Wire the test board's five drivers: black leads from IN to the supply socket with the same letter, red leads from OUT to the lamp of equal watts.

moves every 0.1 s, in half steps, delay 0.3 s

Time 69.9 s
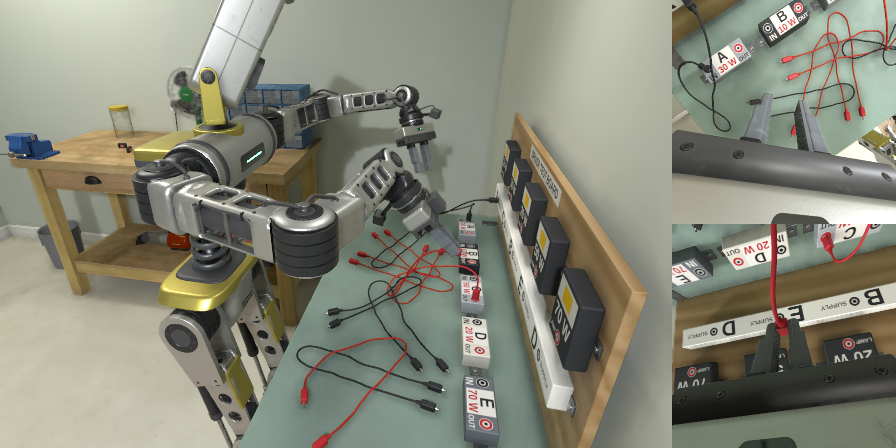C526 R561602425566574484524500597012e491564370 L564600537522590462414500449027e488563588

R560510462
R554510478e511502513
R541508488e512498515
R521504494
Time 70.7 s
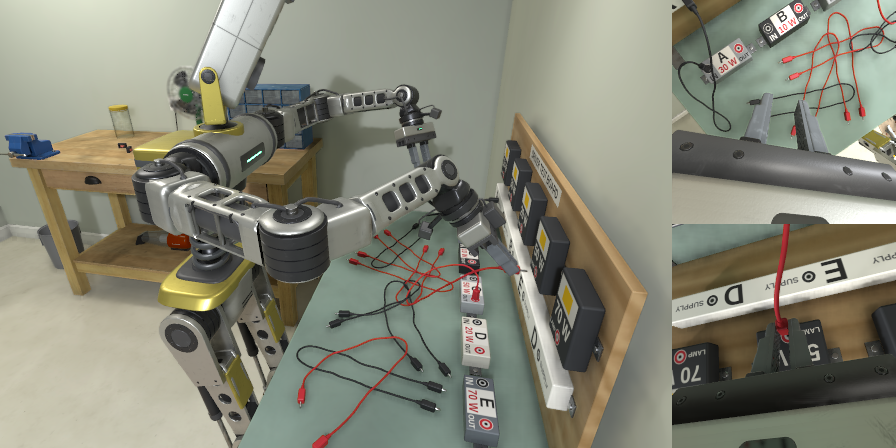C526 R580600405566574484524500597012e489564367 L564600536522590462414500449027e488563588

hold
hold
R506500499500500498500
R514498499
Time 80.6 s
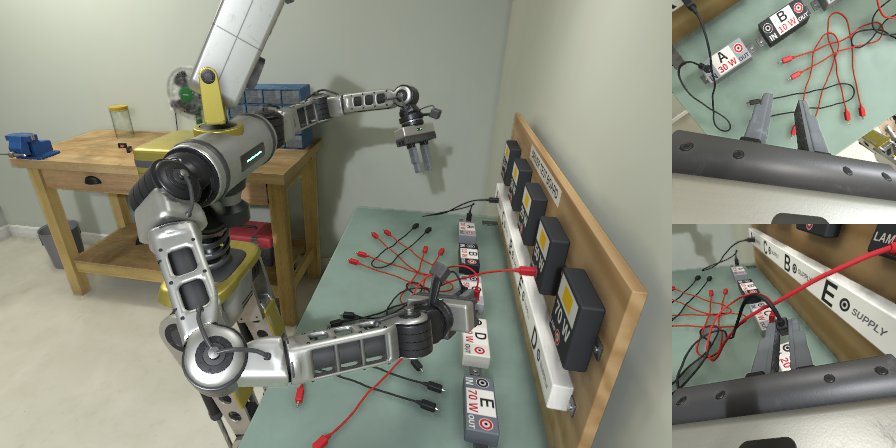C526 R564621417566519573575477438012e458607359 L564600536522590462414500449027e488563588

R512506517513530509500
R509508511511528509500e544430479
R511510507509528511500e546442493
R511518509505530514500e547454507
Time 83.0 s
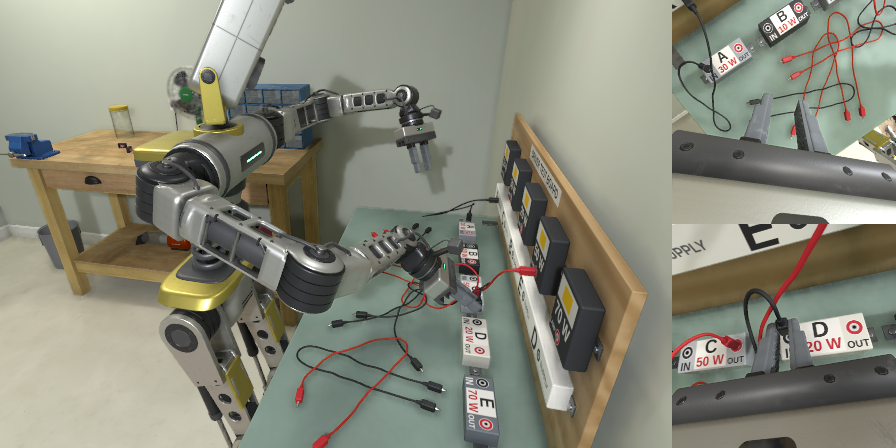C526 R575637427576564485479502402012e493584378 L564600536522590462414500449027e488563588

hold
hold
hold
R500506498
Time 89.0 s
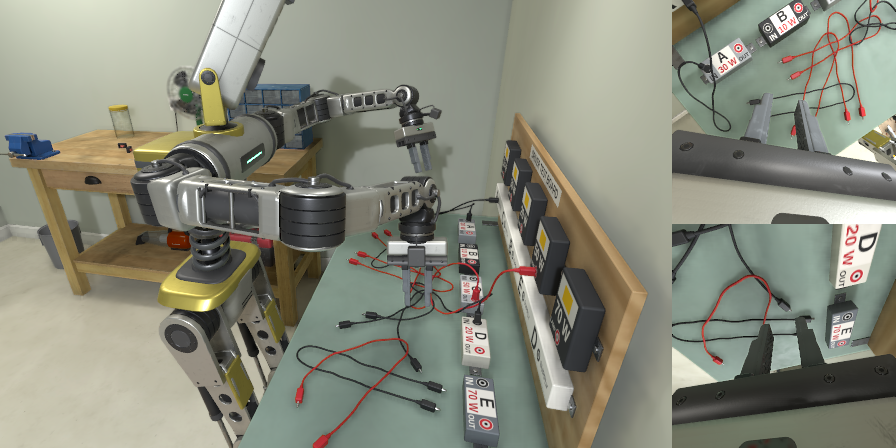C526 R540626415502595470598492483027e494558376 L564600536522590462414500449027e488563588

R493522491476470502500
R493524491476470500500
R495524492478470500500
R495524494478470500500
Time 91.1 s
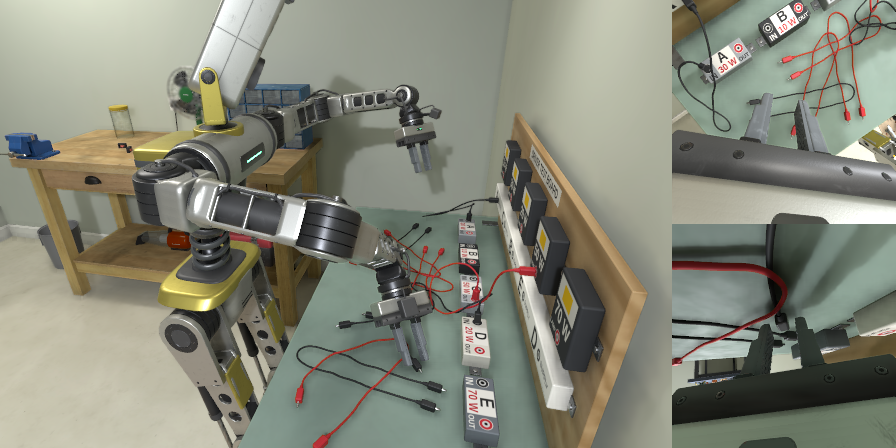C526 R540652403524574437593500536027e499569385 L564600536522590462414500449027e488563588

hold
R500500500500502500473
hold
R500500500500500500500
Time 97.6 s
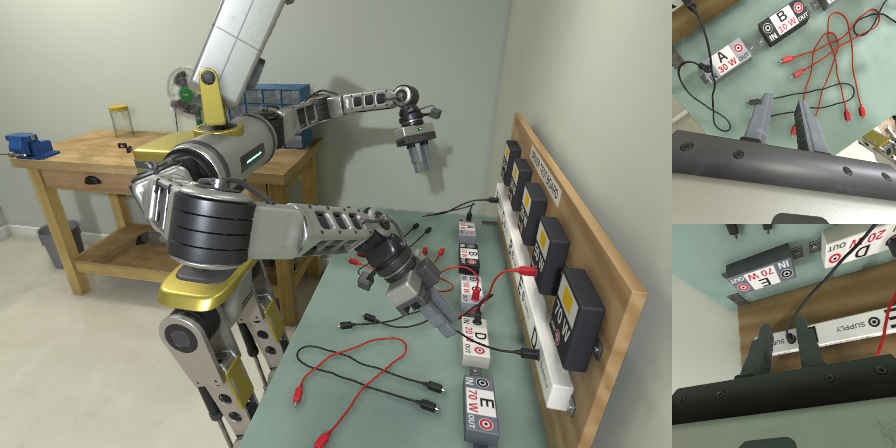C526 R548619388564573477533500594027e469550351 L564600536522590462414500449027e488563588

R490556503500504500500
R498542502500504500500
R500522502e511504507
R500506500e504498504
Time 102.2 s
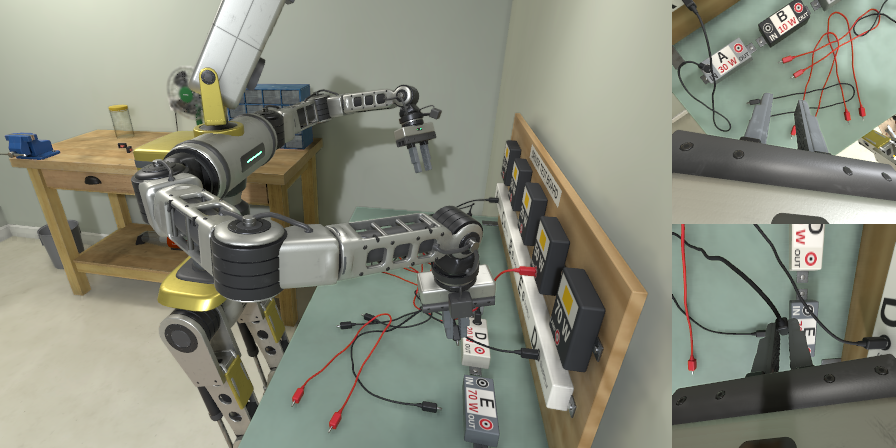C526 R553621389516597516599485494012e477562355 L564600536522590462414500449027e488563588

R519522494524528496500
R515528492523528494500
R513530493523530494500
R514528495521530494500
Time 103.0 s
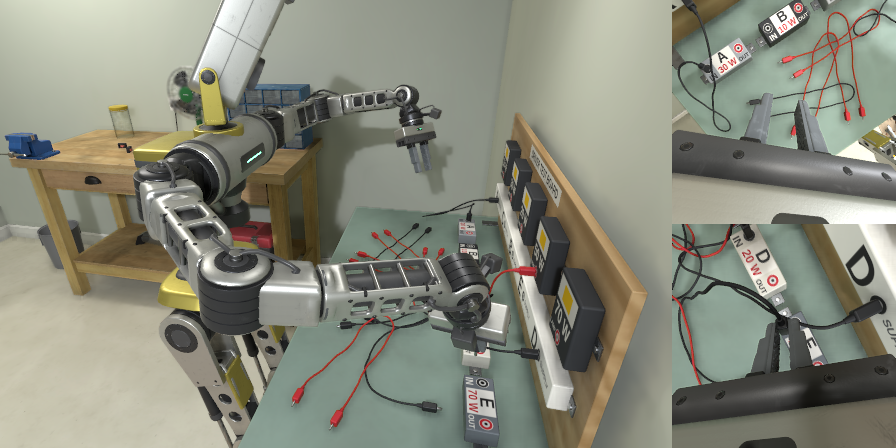C526 R561627386534586539585491448012e472571351 L564600536522590462414500449027e488563588

R510530497519530490500
R510532497517526490500
R510530497513520493500
R508520497508512495500
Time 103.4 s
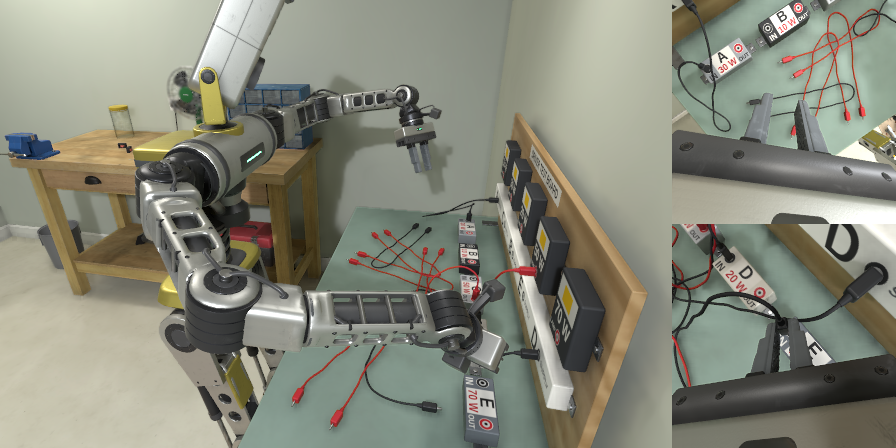C526 R564634385550574544569496427012e466578349 L564600536522590462414500449027e488563588

hold
hold
hold
R500506500
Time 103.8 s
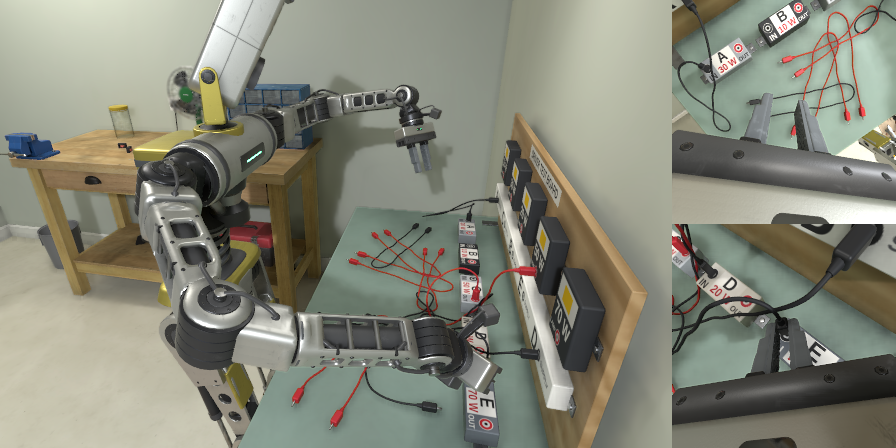C526 R565639385559568543559500419012e465581349 L564600536522590462414500449027e488563588

R500512502
R500514502500500502500
R500512502
R500512500
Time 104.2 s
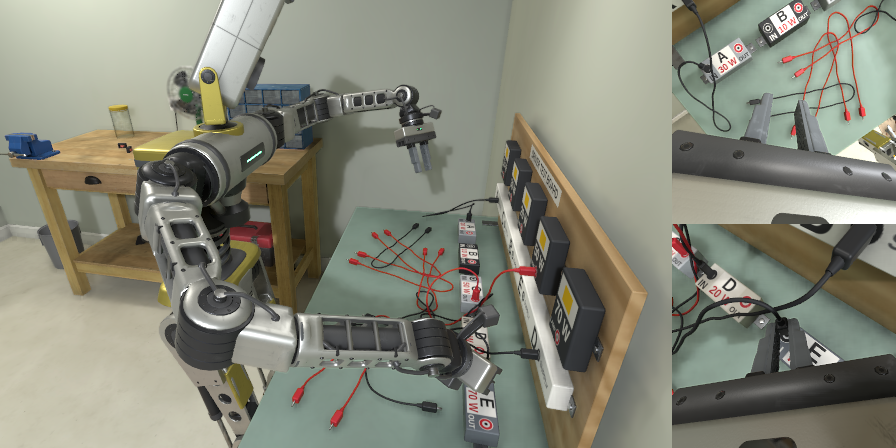C526 R566640385559568543559500419012e465582349 L564600536522590462414500449027e488563588

R500512500
R498516500
R498526500
R500534500
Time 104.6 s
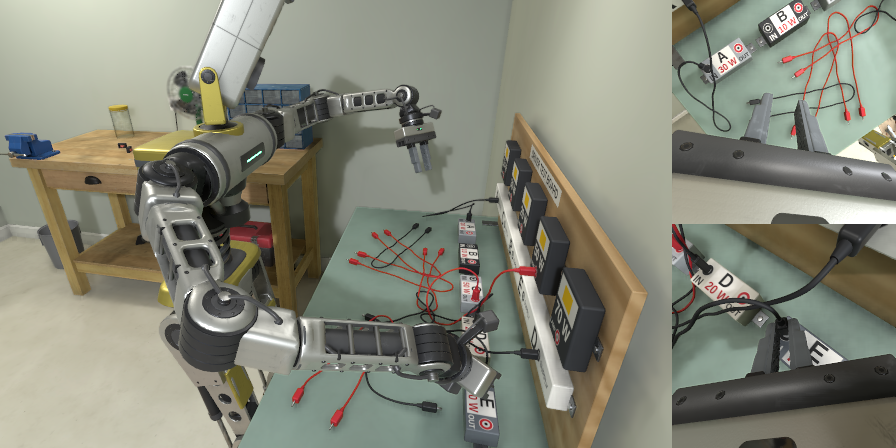C526 R566642385559568543559500419012e465583350 L564600536522590462414500449027e488563588

R500536500
R500540500
R500548500
R500550500
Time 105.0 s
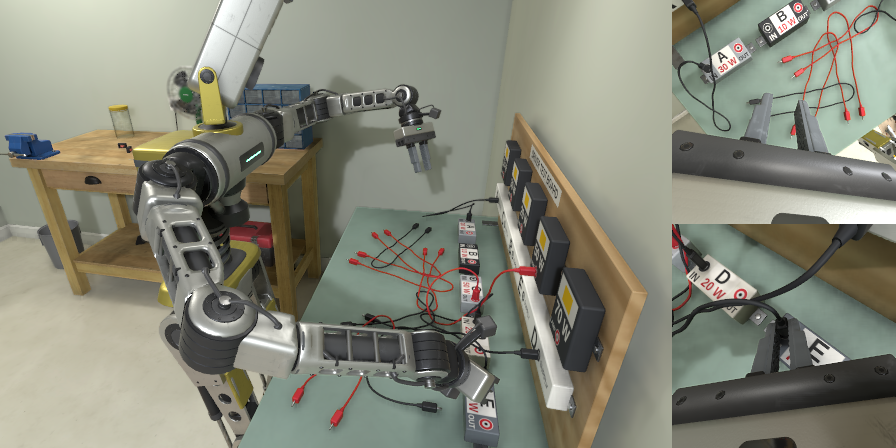C526 R565644385560567544559500419012e465585351 L564600537523590462414500449027e488563588

R500546500
R500524500
R500502500e508478495
R500496500
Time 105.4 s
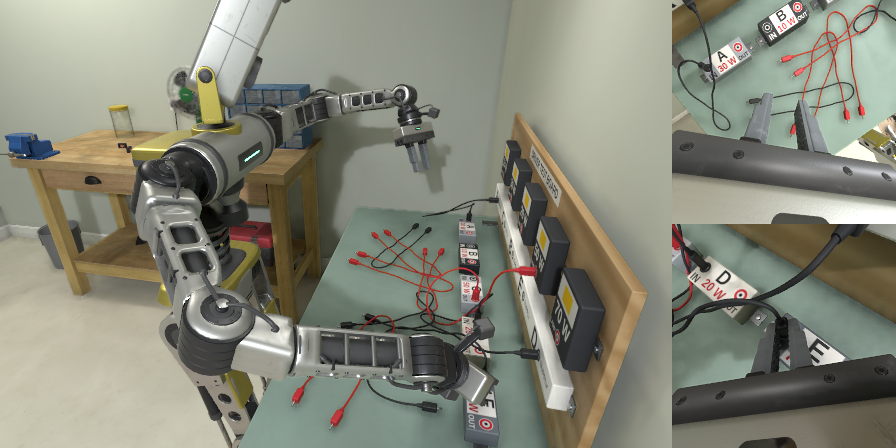C526 R565644385561566544559500419012e465586351 L563600537523590462414501449027e488563588

hold
hold
hold
R500502500500500500504
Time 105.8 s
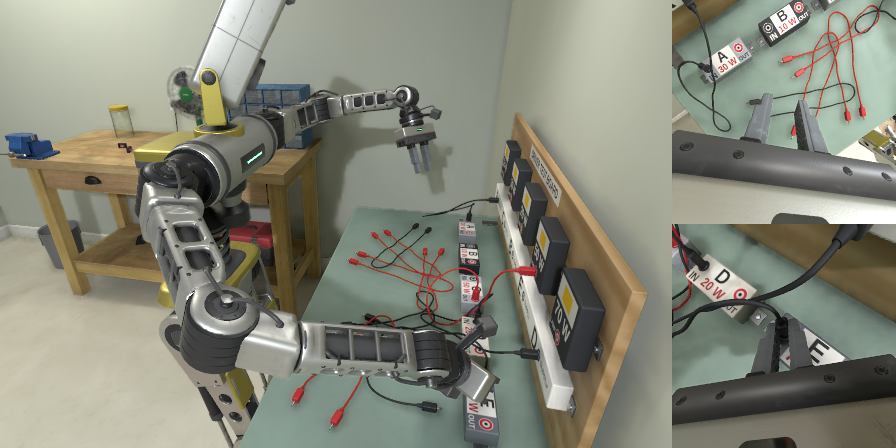C526 R566644385559568543559500419012e466583350 L564600537522590462414500449027e488563588

R500506500500500500512
hold
hold
hold
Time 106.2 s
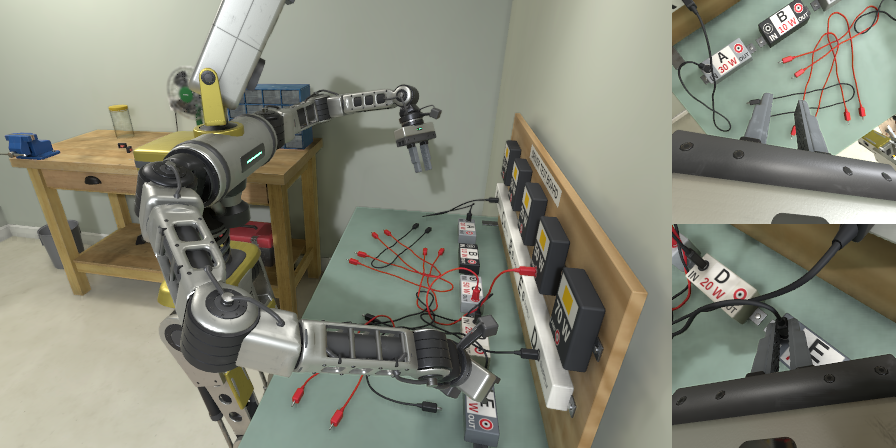C526 R566644385559568543559500419012e466583350 L564600536522590462414500449027e488563588

R496498498
R481474488
R466450477498498500500
R462450478495492509500
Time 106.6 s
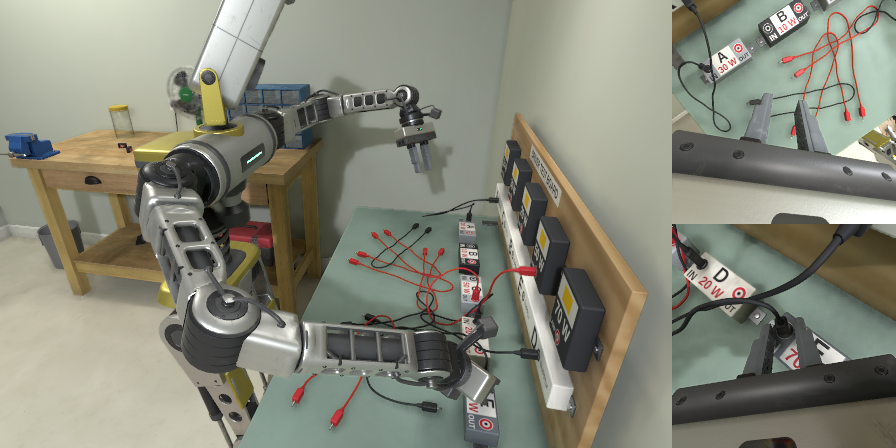C526 R566645385559568543559500419024e466584350 L564600536522590462414500449027e488563588

R468464483492484517503
R479478490486480522500
R485486495484478522500
R488490497482476522500
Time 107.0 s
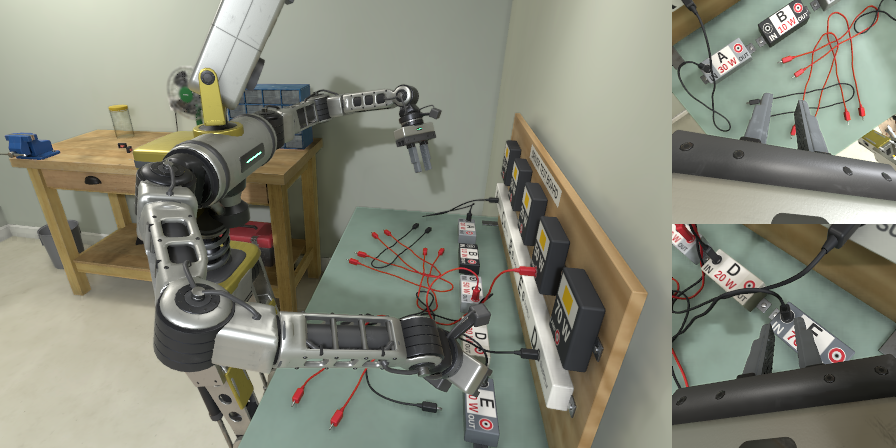C526 R558636381554572543562501422024e460579346 L564600536522590462414500449027e488563588

R490490497482476522500
R490490497482476522500
R488490497480476520500
R488488497478476518500
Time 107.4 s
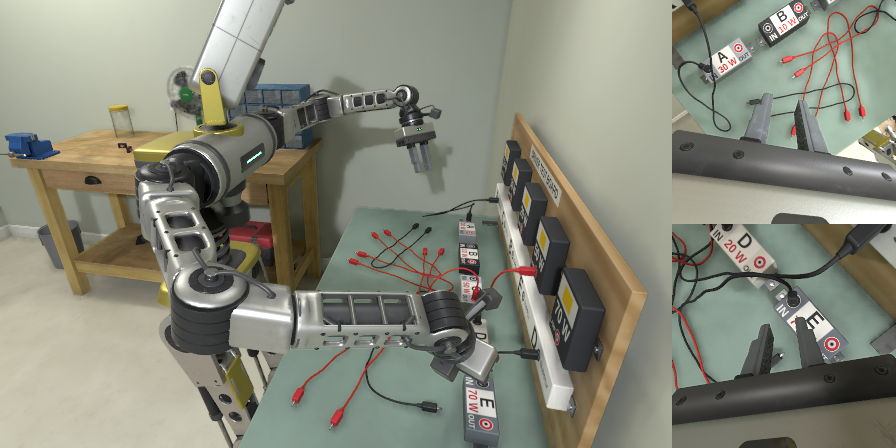C526 R555633380534585541574503433027e465574348 L564600536522590462414500449027e488563588

R488488499478476518500e537474524
R488490499478474516500e535474525
R490488499477474514500
R488490499477476514500
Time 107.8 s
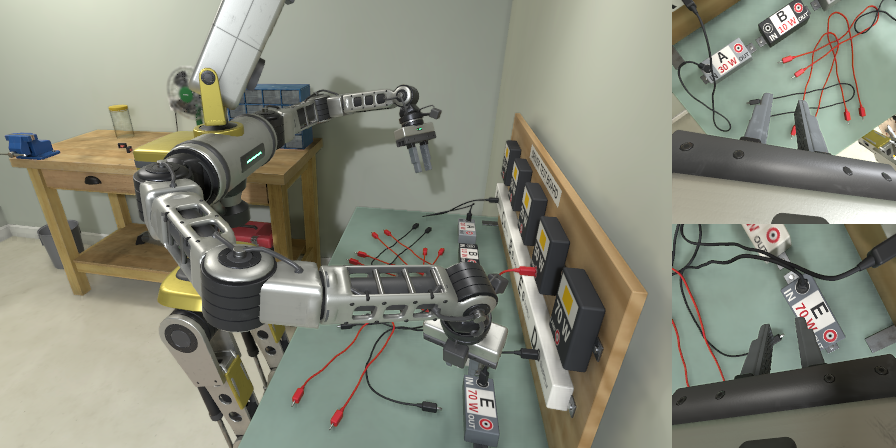C526 R552630379513594532585506447027e473570352 L564600536522590462414500449027e488563588

R488488501477476514500
R488488501477474512500
R488488503475472511500
R488490503475472509500
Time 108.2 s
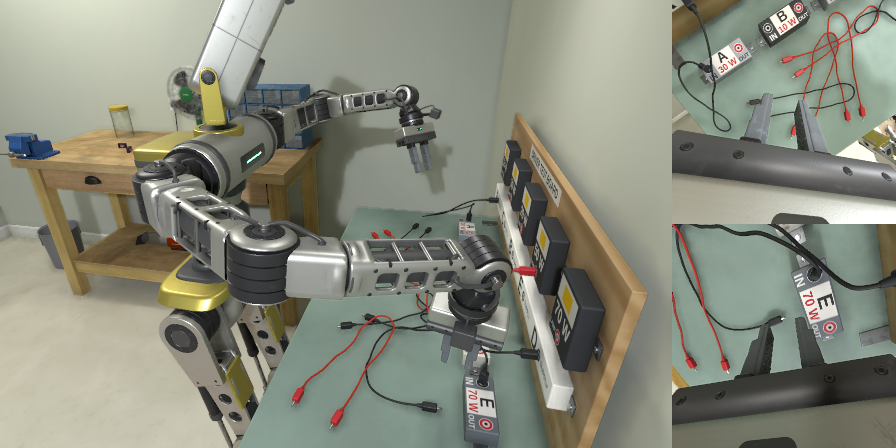C526 R550628379497599516593508463027e480565357 L564600536522590462414500449027e488563588

R488490505477474506500
R487490507477474506500
R489488509476472504500
R489490509476472502500e509476513
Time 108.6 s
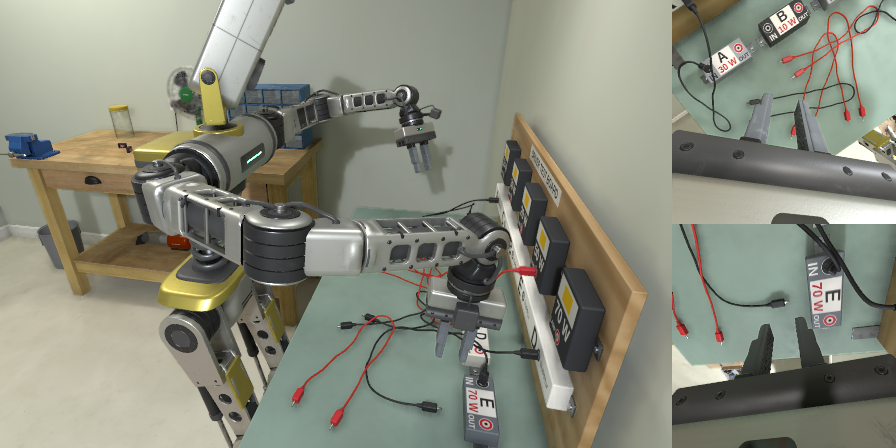C526 R547625380489599496598511481027e484561362 L564600537522590462414500449027e488563588

R489490511476472502500e505474512
R489490513478472500500e507486509
R489490513478470500500e503488506
R487492511480470498500e500482504
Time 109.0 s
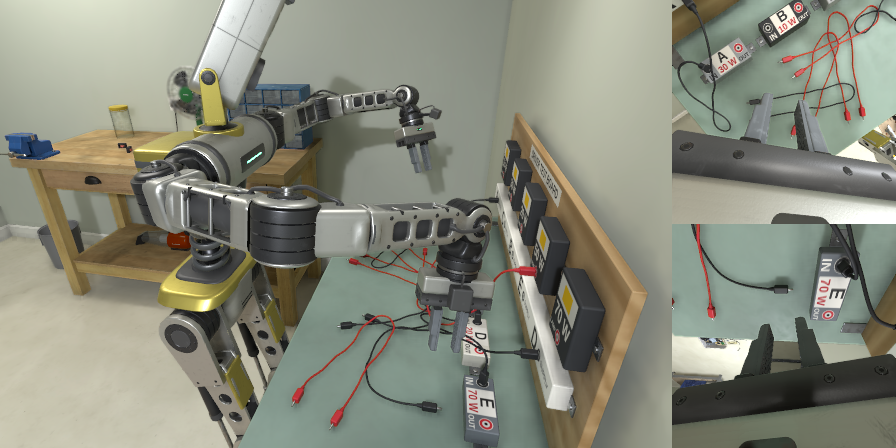C526 R545623382489596476599512500027e486557364 L564600536522590462414500449027e488563588

R485494512479470496500e498486500
R481496512481470496500e496490496
R481500510481468494500e493488495
R482506502483468494500
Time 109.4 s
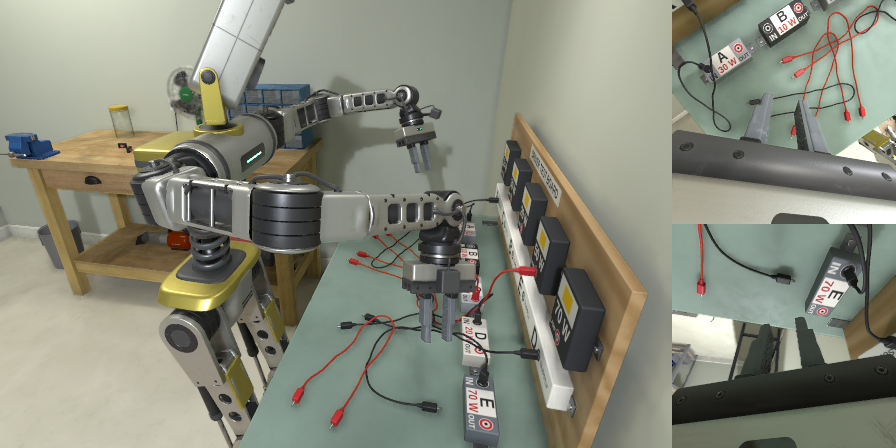C526 R542621384497591458597513521027e487554366 L564600536522590462414500449027e488563588

R481512496485468493500
R485516491489468491500
R487520489491466491500
R491522487493466491500
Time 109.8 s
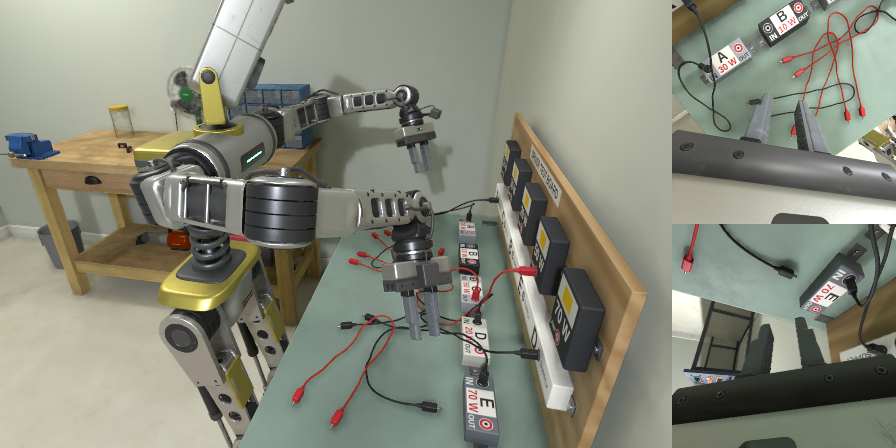C526 R538621386513584447590513542027e486551365 L564600537522590462414500449027e488563588

R491524487493466491500
R493526489495464490500
R495528490499464490500
R495528492501464492500e456522462
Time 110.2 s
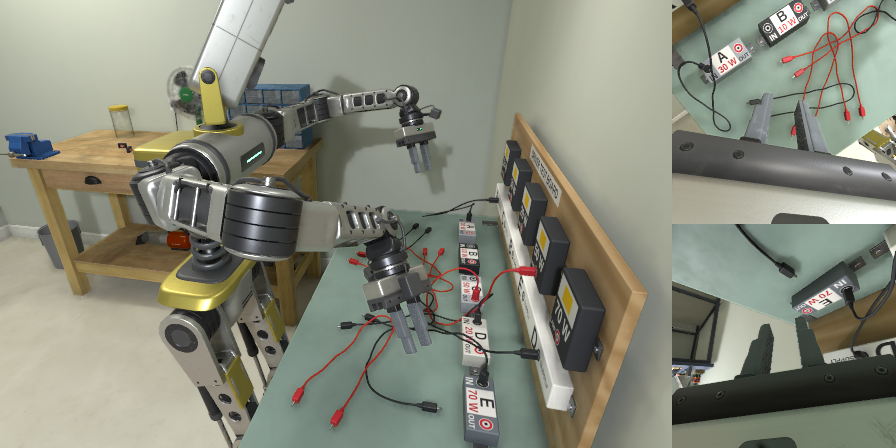C526 R535626383533579447577510563027e481552359 L564600536522590462414500449027e488563588

R495528492503464492500e450532463
R497530494505464493500e442538460
R500532496506464495500e444534466
R502532496506470495500e455528474
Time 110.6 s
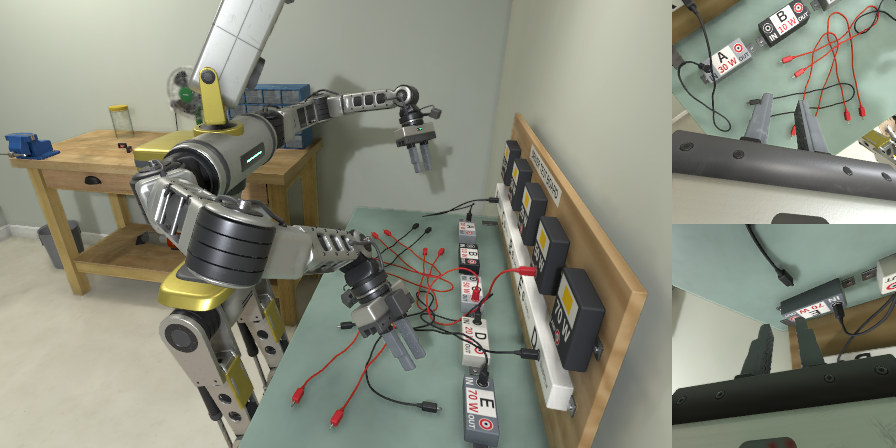C526 R534632381551575458557506582027e473556352 L564600536522590462414500449027e488563588

R502532498504476496500e466524485
R502520498502486498500e481516492
hold
hold
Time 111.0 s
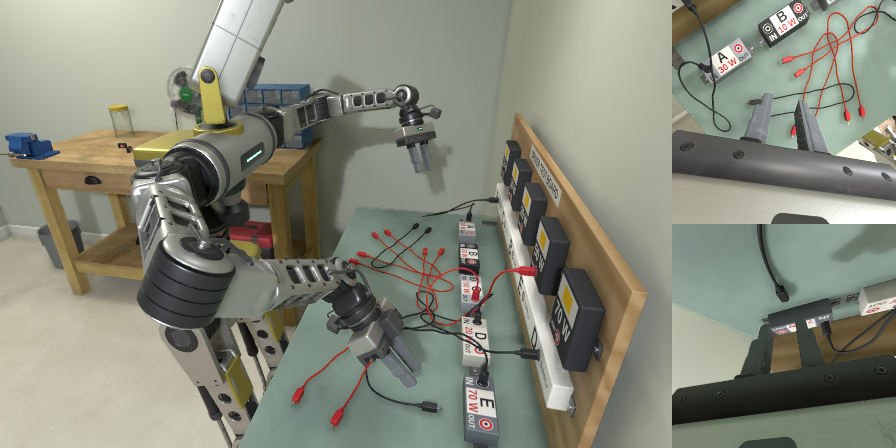C526 R534639380562574475536501593027e461563345 L564600536522590462414500449027e488563588

hold
R521526492500488500500
R539552486500478500500
R535556488500484500500
R520544496
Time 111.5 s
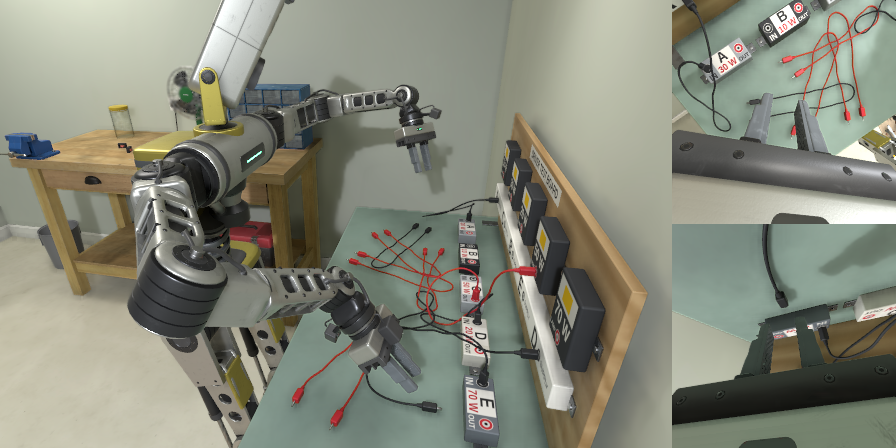C526 R534640380563574478532500595027e459565344 L564600537522590462414500449027e488563588

R508528499
R504516500
R502508498
hold
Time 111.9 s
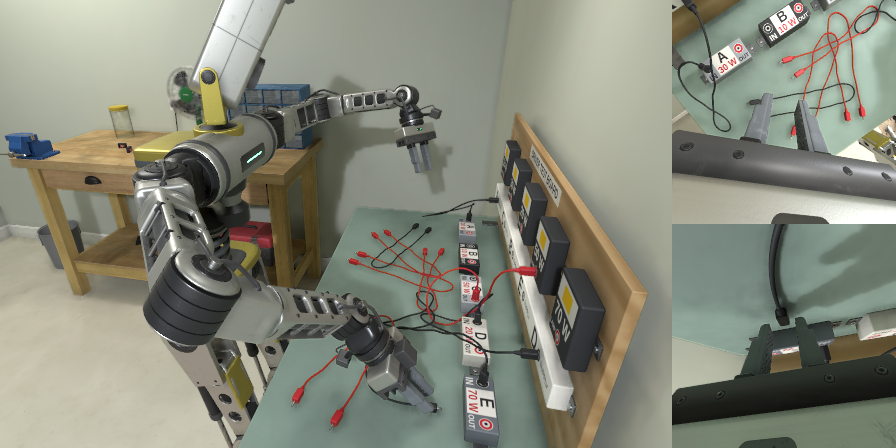C526 R541651378565574485522500598027e462569345 L564600536522590462414500449027e488563588

hold
R500500500500498500473
hold
hold
hold
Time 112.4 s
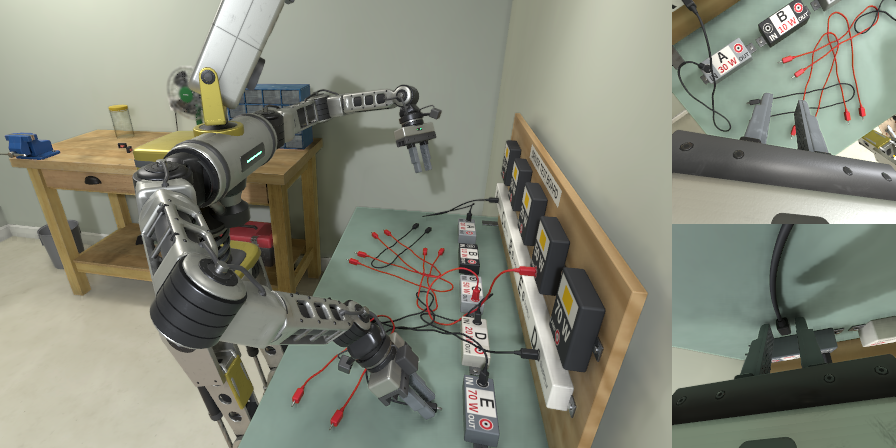C526 R542653378566574485522500598027e463570346 L564600536522590462414500449027e488563588

hold
hold
R500470502496502502500
R503436506490502503500
R507414511484500504500
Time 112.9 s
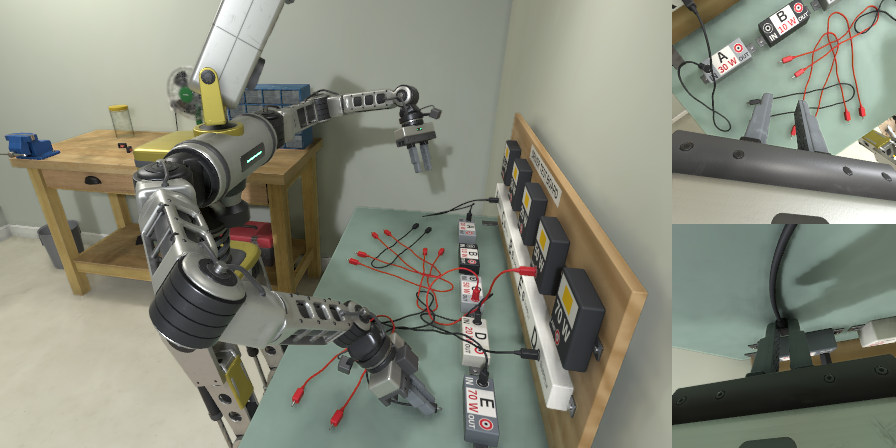C526 R542653378566574486521500598012e463570346 L564600536522590462414500449027e488563588

R512408519478500504500
R521406532476500504500e545444530
R529410543476502504500
R535418551474502505500
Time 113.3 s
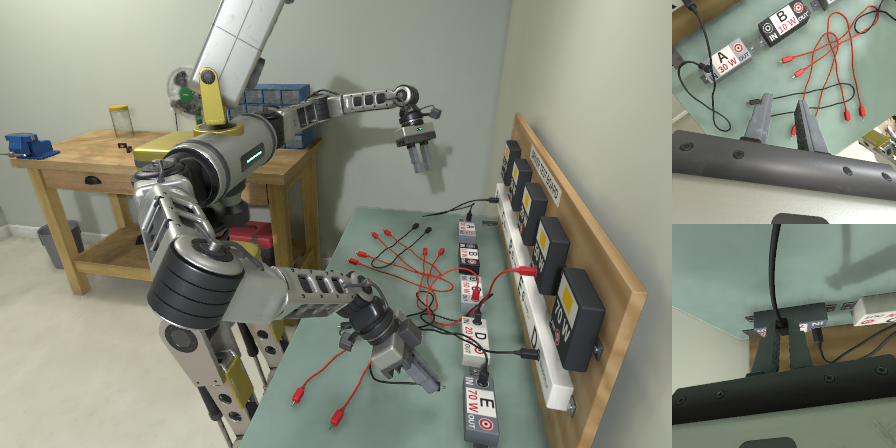C526 R543639380564574479522509597012e463564346 L564600536522590462414500449027e488563588

R540428560474500505500
R545442570477500506500
R550458577476502504500
R555484583476500504500
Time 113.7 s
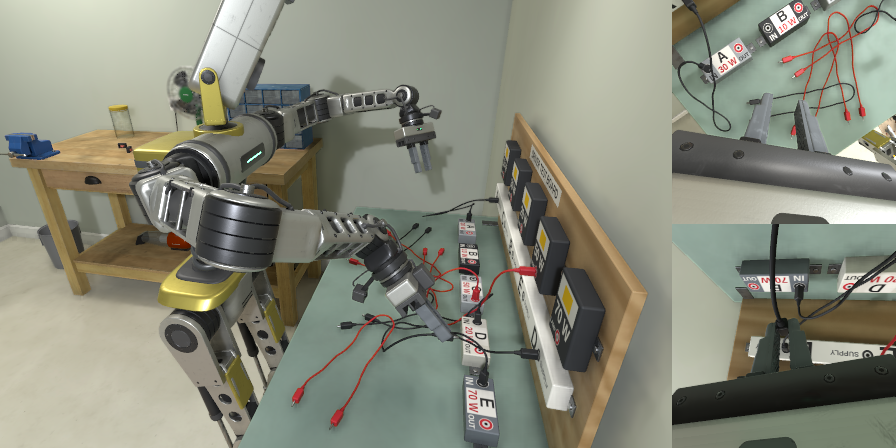C526 R549620389561571464522528593012e475552354 L564600536522590463414500449027e488563588

R557508583476500504500
R564524572476500504500
R570534557476500504500
R572532533480498504500
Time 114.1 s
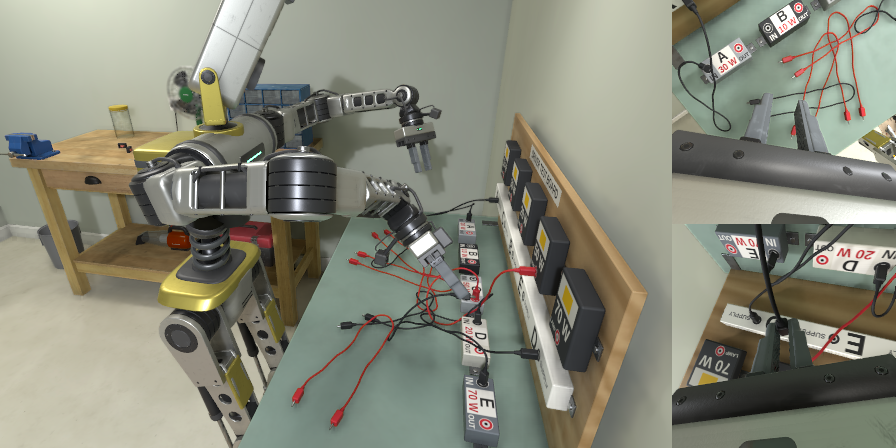C526 R562614409557565450520548585012e495549380 L564600536522590463414500449027e488563588

R570524513484498502500
R558516498488498501500
R544510495492498501500
R526506495
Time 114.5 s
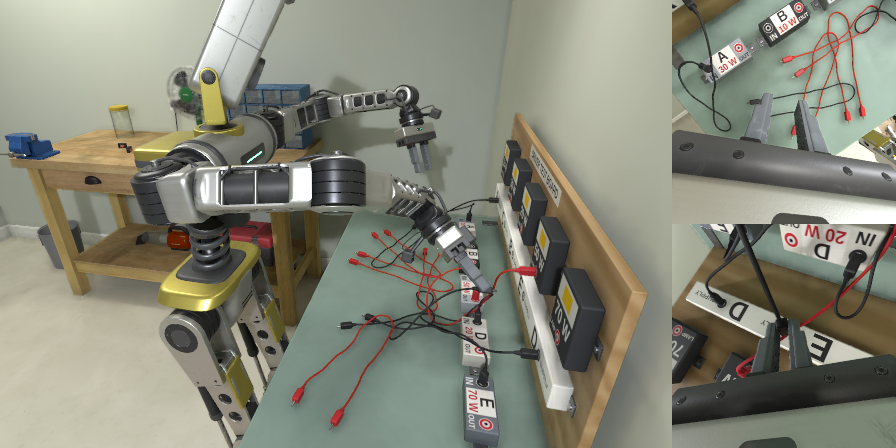C526 R577620417555558440519561577012e503558401 L564600536522590463414500449027e488563588

R508502497498500500500
R502500498
hold
hold
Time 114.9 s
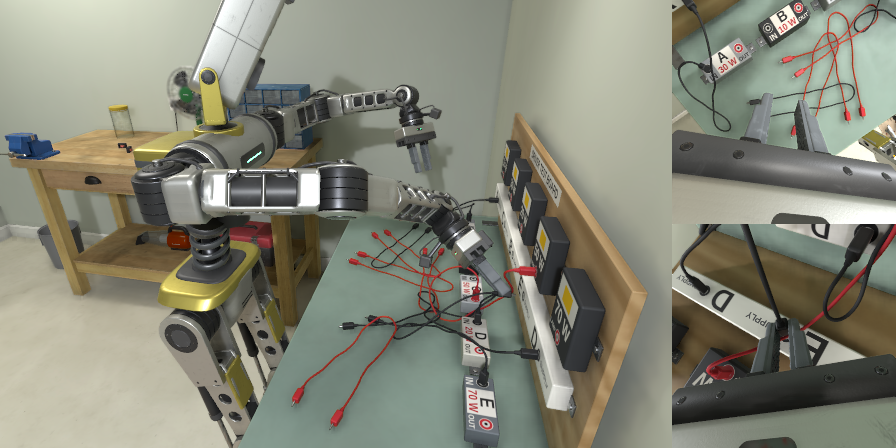C526 R583622416555556438518564575012e504562406 L564600536522590462414500449027e488563588

hold
hold
hold
hold
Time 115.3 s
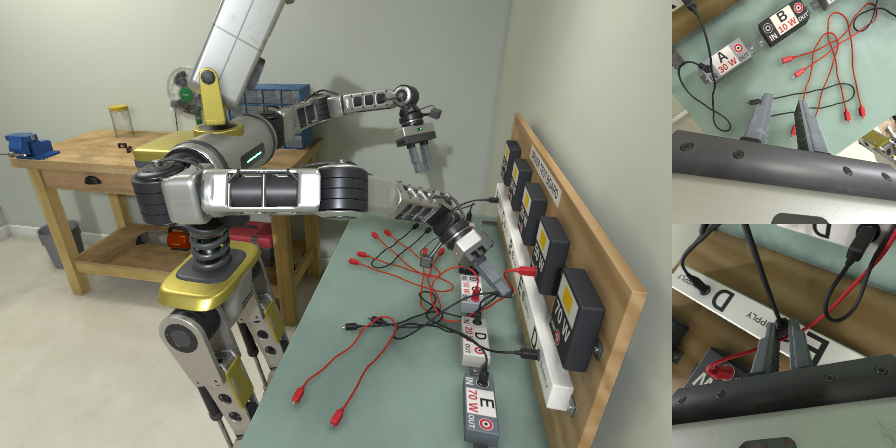C526 R583621416555556438518564574012e504562406 L564600536522590462414500449027e488563588

R506500497500498498500
R512500495
R514500495
R512500497
